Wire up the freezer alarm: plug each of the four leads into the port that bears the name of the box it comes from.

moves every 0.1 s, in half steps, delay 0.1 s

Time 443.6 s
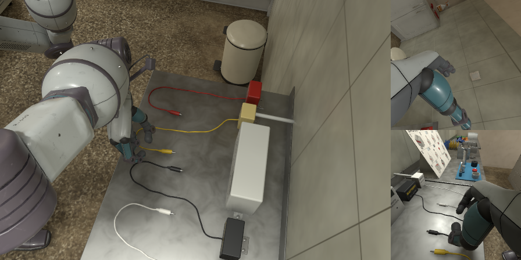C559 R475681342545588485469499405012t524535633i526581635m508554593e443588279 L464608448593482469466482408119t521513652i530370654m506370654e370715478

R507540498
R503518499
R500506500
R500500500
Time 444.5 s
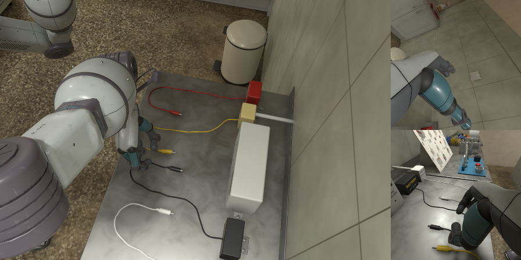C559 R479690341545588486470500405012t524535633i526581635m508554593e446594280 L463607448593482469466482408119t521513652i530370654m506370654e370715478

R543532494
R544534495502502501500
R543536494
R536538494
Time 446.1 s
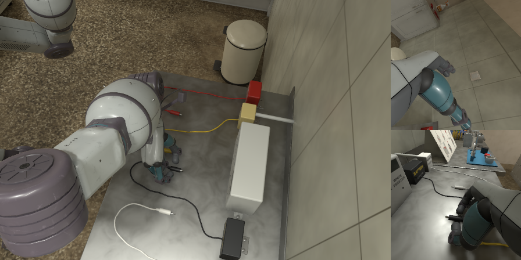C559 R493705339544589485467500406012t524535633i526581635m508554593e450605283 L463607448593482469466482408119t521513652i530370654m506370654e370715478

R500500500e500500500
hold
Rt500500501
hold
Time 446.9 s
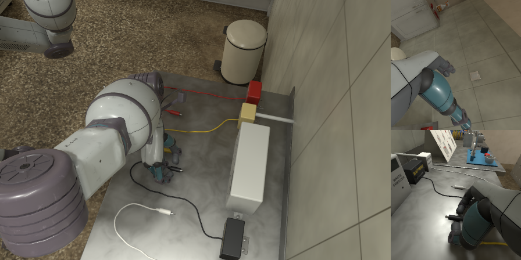C559 R492705339544589485467501406012t525536633i526581635m508554593e450606283 L463607448593482469466482408119t521513652i530370654m506370654e370715478

R503500499t499504500i500496500
Ri500496500
Ri500495500
Rt500502500
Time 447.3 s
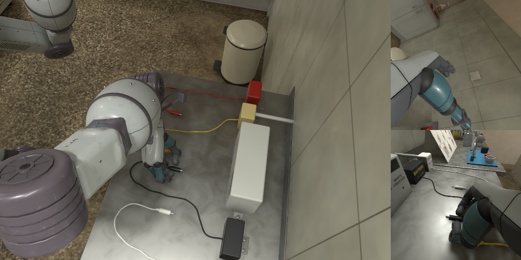C559 R493705339544589485467500406006t524539633i526577635m508554593e450606282 L463607448593482469466482408119t521513652i530370654m506370654e370715478

Rt500502500i500495500
Rt500503500i500495500
Rt500504500
Rt500504500i501495500
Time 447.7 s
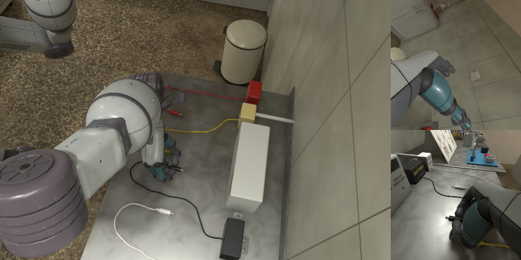C559 R493705339544589485467500406001t524542633i527572635m508554593e450606282 L463607448593482469466482408119t521513652i530370654m506370654e370715478

Rt500500499i500499499
Rt501502498i501497498m500500498
R500500500t501505497i501495497m500499496
R500486500t501504498i501496498
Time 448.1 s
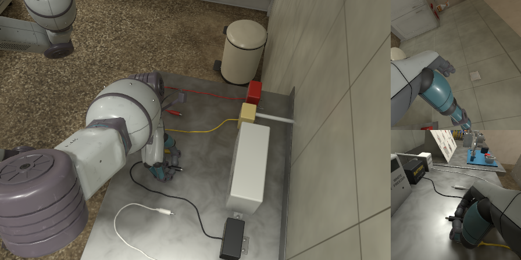C559 R493705339544589485467500406000t524542633i527570635m508554592e450606282 L464607448593482469466482408119t521513652i530370654m506370654e370715478

R501470503t500503499i500498499m501500496
R512456507m501500496
R526452510499498502500m500500496
R551462519i500497499m500500496
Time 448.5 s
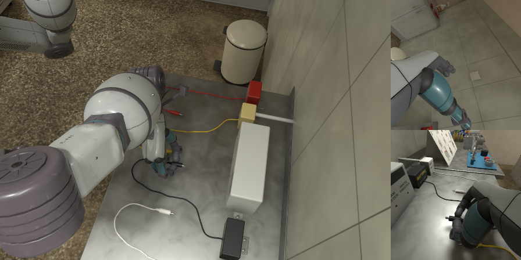C559 R494698340544589485467500405000t524543633i527570635m509554586e449603282 L463607448593482469466482408119t521513652i530370654m506370654e370715478

R569478525
R580492527m500501497
R581496523500498500500t501504499i501496499e508510543
R574504514t501505498i501496498m500501497e507512539
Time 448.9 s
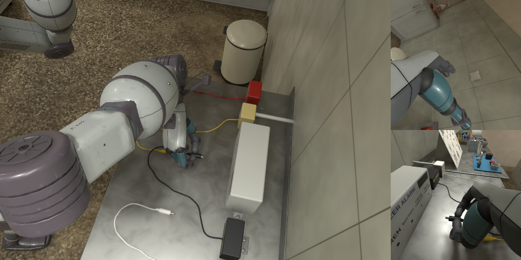C559 R509694345543589485468499405000t524543633i527570635m509554582e450603288 L464608448593482469466482408119t521513652i530370654m506370654e370715477

R564512504i501495498
R548516496t501506497i501495497m500501498
R534514495t501507497i501494497
R517508495m500501499
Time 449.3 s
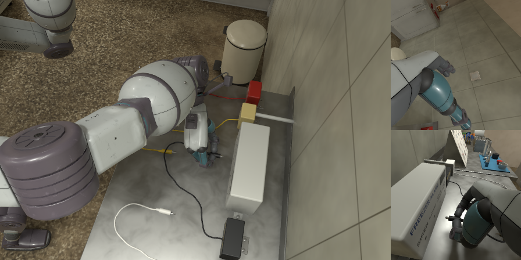C559 R521696346543589485469499405000t525543633i528569635m509556580e451606295 L464608448593482469466482408119t521513652i530370654m506370654e369715477

Rt500505498i500495498
Rt500503499i500497499
R500500500m500499501
Rm500499502
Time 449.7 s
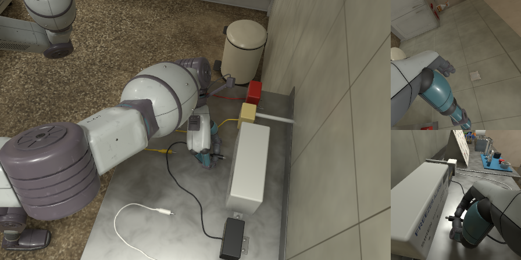C559 R523697345543589486469500405000t524543633i527570635m509556579e452607295 L463607448593482469466482408119t521513652i530370654m506370654e369715477

R507502498
R514502497
R516500497
R514500497
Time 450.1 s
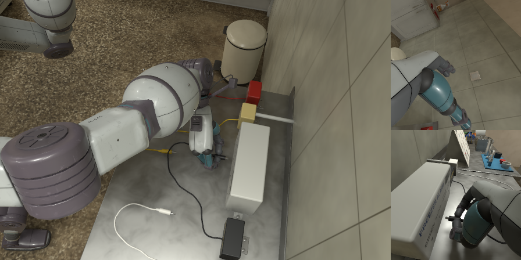C559 R525697345543589485469500405000t524543633i527570635m509555581e452607295 L463607448593482469466482408119t521513652i530370654m506370654e369715477

R514500497
R512500496
R511500498
R511500498
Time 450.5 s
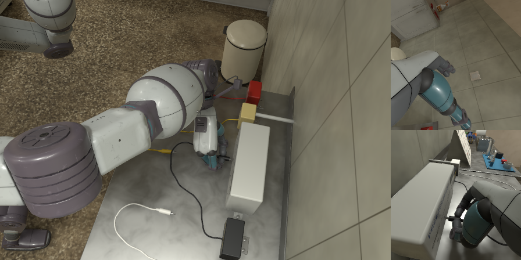C559 R527697344543589485469500405000t524543633i527570635m509555581e452608296 L464607448593482469466482408119t521513652i530370654m506370654e369715477

hold
Rm500500501
Rt501504499i501496498
Rt501503499
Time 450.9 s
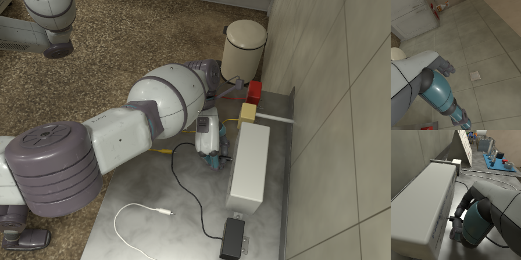C559 R528697344543589485469500405000t524543633i527570636m509555581e452609297 L463607448593482469466482408119t521513652i530370654m506370654e369715477

Rt501505498i501495497
Rt502509496i502491495
Rt502515493i502486492
R503500497t503519490i504482489m500500499
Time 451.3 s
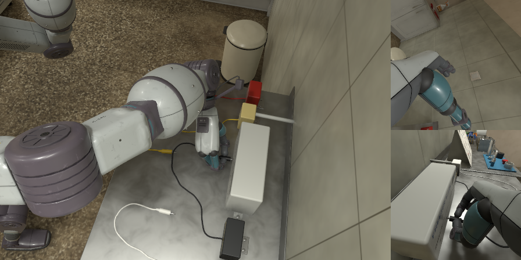C559 R528697344543589486469500405000t524543633i527569636m509555582e452609297 L463607448593482469466482408119t521513652i530370654m506370654e369715477

Rt503521489i504480487m500500498
hold
R504500495m500500498
R508500495
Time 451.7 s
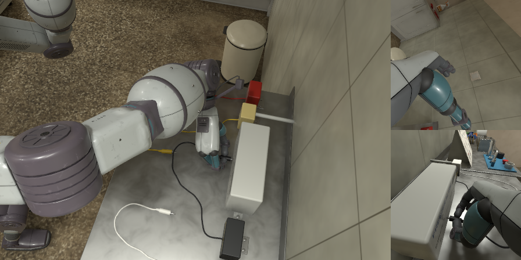C559 R529697344543589486469500405000t524543633i528569636m509555580e452609297 L463607448593482469466482408119t521513652i530370654m506370654e369715477

R511498493
hold
hold
hold
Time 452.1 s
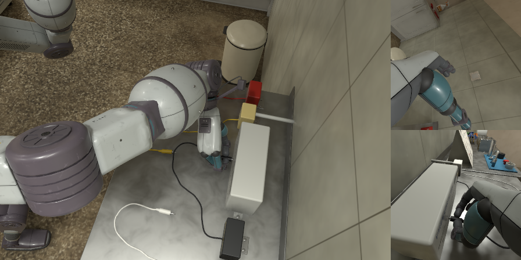C559 R530697344543589486469500405000t522544633i528569636m509555579e452609297 L463607448593482469466482408119t521513652i530370654m506370654e369715477

hold
R506500496
R510500495t506521489
R513500494
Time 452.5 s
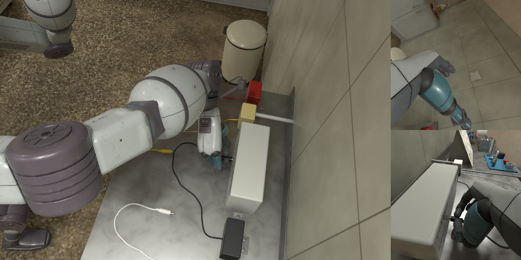C559 R530697344543589486469500405000t521544633i528569636m509555579e452609297 L463607448593482469466482408119t521513652i530370654m506370654e369715477

R515500493
R518500492
R518500492
hold
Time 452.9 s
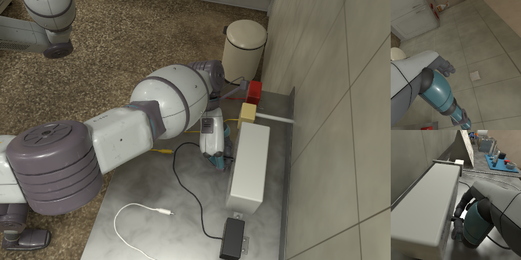C559 R531697344543589486469499405000t521544633i528569636m509555579e452609297 L463607448593482469466482408119t521513652i530370654m506370654e369715477

R513502494
R513502494
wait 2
R508502495
R504502495
R500502496
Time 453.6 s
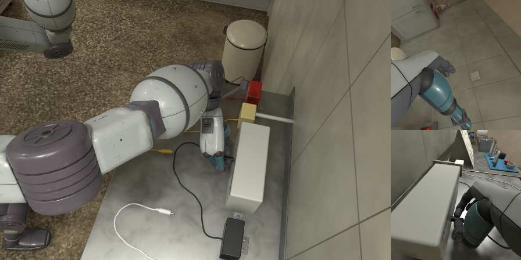C559 R532697344544589486469500405000t520544633i528569636m509555579e452609297 L463607448593482469466482408119t521513652i530370654m506370654e369715477

R497502497
R497502497
R497500497
hold
hold
R500500500500500500500
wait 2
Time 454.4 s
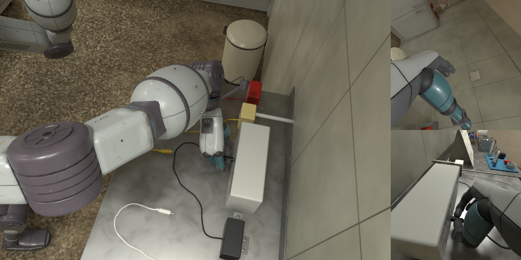C559 R531697344543589486470499405000t521544633i528569636m509555579e452609297 L464607448593482469466482408119t521513652i530370654m506370654e369715477

hold
R500500500500500500500
Rt505520489
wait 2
Rt504515492i502486491
Rt501504498i500496498
Rt500499500i501500500
Ri500501500
Rt500499500i500501500
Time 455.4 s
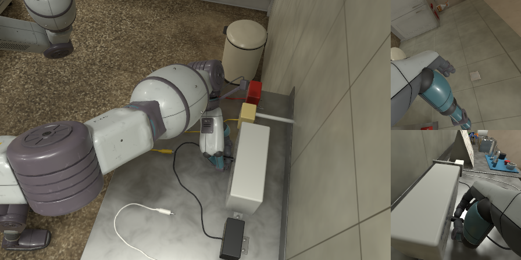C559 R531697344543589486470499405000t521543633i528569636m509555579e452609297 L463607448593482469466482408119t521513652i530370654m506370654e369715477

Rt500499500i500501500
Rt500496500i500504500
Rt501492500i499510499m500499505
Rt502489501i498512499m500499508
Rt502494500i498507499m500498509
